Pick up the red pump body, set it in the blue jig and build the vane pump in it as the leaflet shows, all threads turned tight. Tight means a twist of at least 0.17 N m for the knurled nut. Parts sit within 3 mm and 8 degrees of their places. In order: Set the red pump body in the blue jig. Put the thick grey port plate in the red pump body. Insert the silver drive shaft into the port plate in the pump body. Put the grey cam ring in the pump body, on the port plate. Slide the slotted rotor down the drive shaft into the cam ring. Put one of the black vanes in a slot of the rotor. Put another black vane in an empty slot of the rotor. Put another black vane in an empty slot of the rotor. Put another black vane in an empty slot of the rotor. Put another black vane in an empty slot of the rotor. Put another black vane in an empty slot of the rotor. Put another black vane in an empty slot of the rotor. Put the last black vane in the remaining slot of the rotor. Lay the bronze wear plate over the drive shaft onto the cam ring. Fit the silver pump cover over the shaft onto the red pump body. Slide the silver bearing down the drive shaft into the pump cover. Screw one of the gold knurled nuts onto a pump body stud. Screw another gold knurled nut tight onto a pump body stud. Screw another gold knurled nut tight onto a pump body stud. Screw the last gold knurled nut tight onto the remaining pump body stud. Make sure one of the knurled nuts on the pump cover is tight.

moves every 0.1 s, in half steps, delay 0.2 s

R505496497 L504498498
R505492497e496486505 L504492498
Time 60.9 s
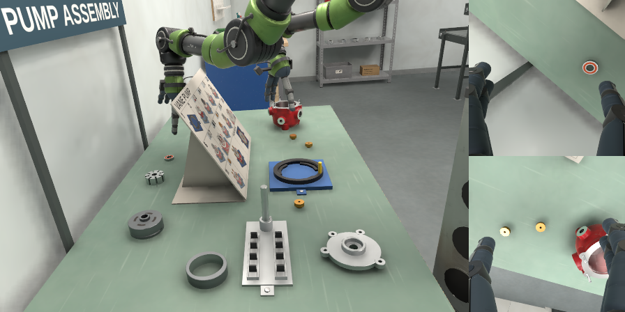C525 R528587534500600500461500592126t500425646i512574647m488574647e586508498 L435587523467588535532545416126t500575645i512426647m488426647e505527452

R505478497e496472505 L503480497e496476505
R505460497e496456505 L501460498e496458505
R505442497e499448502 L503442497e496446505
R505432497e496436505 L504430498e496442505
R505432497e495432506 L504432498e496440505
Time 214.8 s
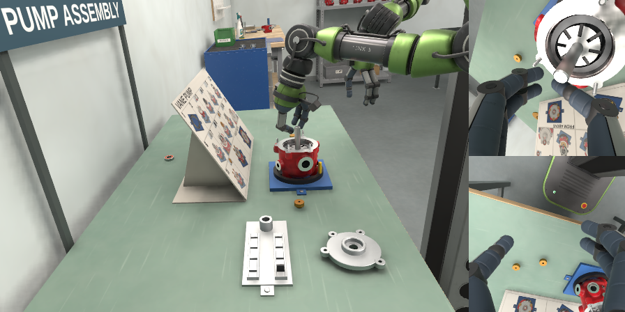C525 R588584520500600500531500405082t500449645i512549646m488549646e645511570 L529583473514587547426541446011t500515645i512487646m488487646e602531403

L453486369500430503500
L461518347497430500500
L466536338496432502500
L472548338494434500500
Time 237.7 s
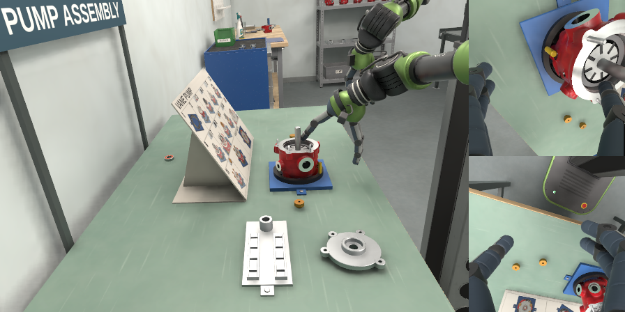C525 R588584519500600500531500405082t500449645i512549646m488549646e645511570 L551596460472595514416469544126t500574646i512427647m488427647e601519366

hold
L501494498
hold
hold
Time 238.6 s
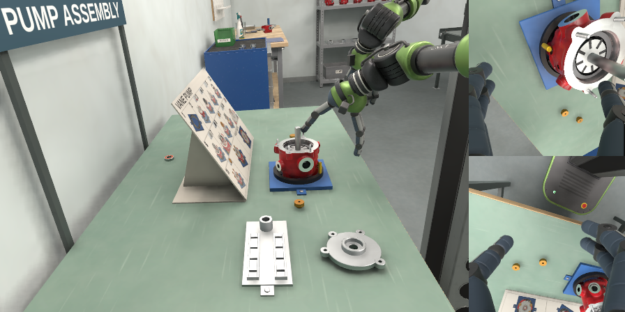C525 R588584520500600500531500405091t500445646i512553646m488553646e645511570 L551591460472595514416469544126t500574646i512427647m488427647e601517364

Ri500509500m500509500 L494448482509448492500t500496500i500504500m500504500
L496460478515424489500t500497500i500501500m500501500
L495474472518408489500t500497501i500502501m500503501
L494484468518402489500t500498500i500502500m500502500
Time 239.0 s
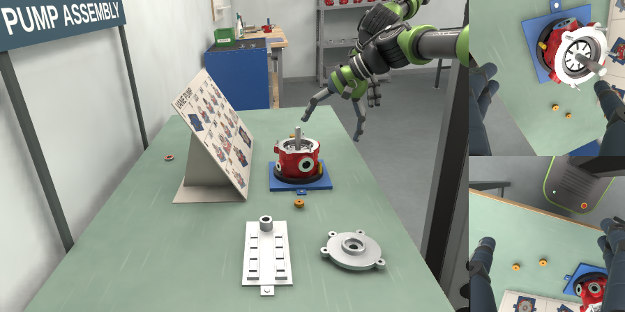C525 R588584519500600500531500405126t500425646i512573647m488573647e645511570 L551582458473595513408470526116t500568646i512434647m488434647e599517364

L494494461518400489500t500498500
L494502455518400489500t500495501i500504501m500503501
L492510448519398490500t500500499i500500499m500500499
R498500496 L490514444518398492500t500499500i500501500m500501500
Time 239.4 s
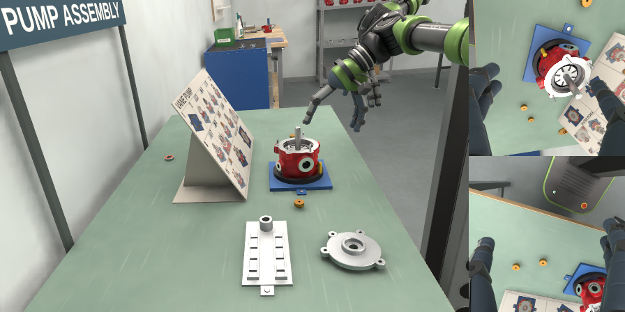C525 R588584520500600500531500405126t500425646i512574647m488574647e645511570 L550579452474596509407477470111t500565646i512436647m488436647e598521369

R486498485499502502500 L490520441519398493500t500502499i500498499m500499499
R468496470 L490522438519400493500
R445492447496502502500 L489526437521400494500
R425490427495502503500 L487528436520400496500
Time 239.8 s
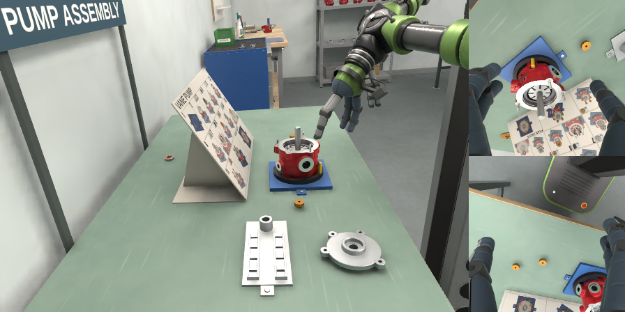C525 R587584518500600500530500405126t500425646i512574647m488574647e644513567 L548582443475597505439488422110t500564646i512437647m488437647e605522375

R409488410492502503500 L487532436521400497500
R398488401490502505500 L489532437520402499500
R392488396490502505500 L487534439521402500500
R391490394489502506500 L487536441520402501500
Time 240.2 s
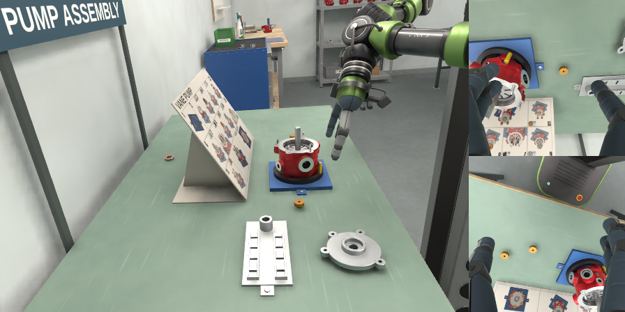C525 R575583506498600496529497404126t500425646i512574647m488574647e637523553 L547586432475597502492500400112t500565645i512436646m488436647e616523382

R391492394488502505500 L488536444520400504500
R392496396488502505500 L486536446517400504500
R392500396490502505500 L486536448517400504500
R394508397495504503500 L485536450517400504500
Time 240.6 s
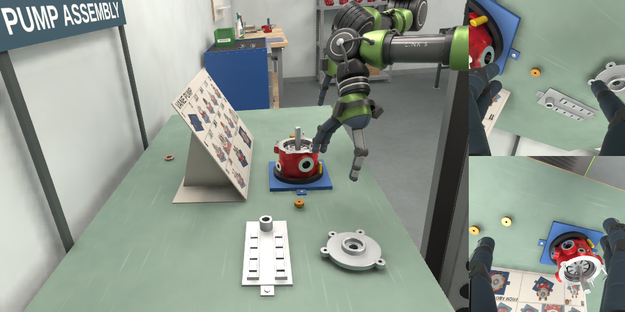C525 R556581488495599490528492404126t500425646i512574647m488574647e622530536 L544593422473596499547513413112t500565645i512436646m488436647e623524394

R402518402502506501500 L487534451516400506500
R413524411507510501500 L487530451515400505500
R434524429511508499500 L490528454513400503500
R452520448511508499500 L490526454513400503500
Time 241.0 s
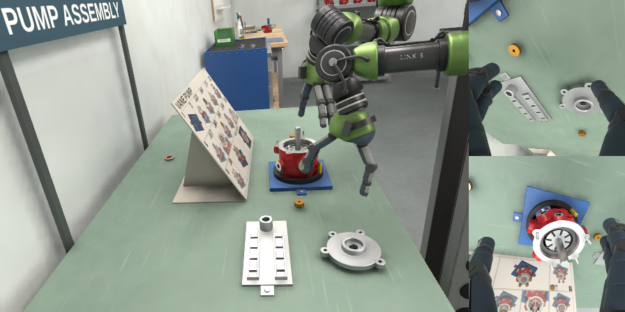C525 R539583471494599488526490404126t500425646i512574647m488574647e606532519 L542599414472596493587522455112t500565645i512436646m488436647e624525406

R475514471 L491522455511400502500
R491506486 L494518455513400501500
L497514455514400499500
L501510453517400499500
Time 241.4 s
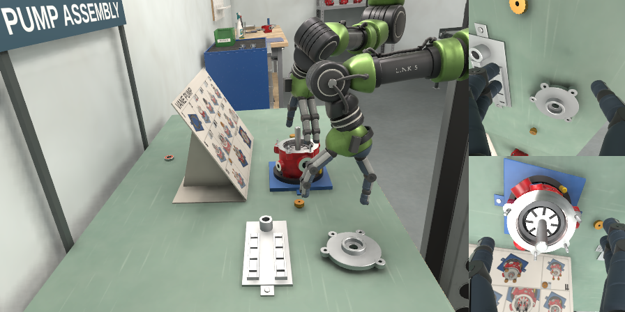C525 R531587462494600494522496403126t500425646i512574647m488574647e598531511 L540603406477596485596524512112t500565645i512436646m488436647e619527416

L502506452517400499500
L505502449518400497500
L506498447518400497500
L510496445521400497500
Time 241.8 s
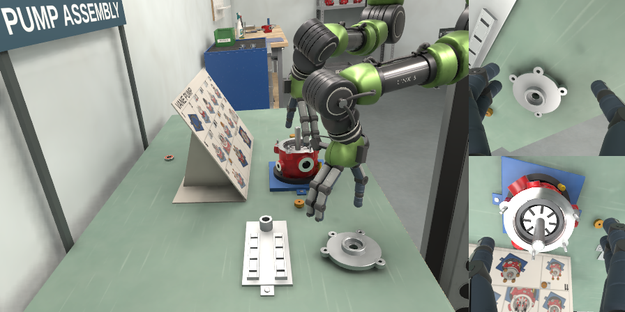C525 R531587462494600494522496403126t500425646i512574647m488574647e597531511 L540605398488598484573520565112t500565645i512436646m488436647e613529423

L513494445521402497500
L515494447521406497500
L514494454520418496500
L512494462515436498500
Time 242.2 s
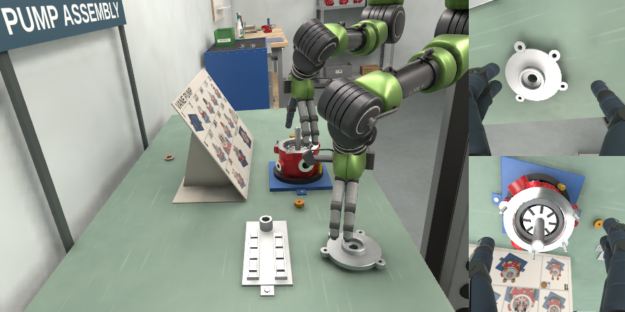C525 R531587462494600494522496403126t500425646i512574647m488574647e598531511 L542605388497600492525508596112t500565645i512436646m488436647e605530427

L508496475510460498500
hold
hold
hold
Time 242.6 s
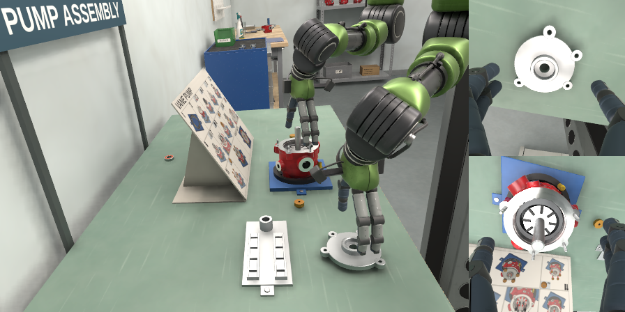C525 R531587462494600494522496403126t500425646i512574647m488574647e598531511 L543604383500600501490499600112t500565645i512436646m488436647e601530428

hold
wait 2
R503500503 L503496503
hold
hold
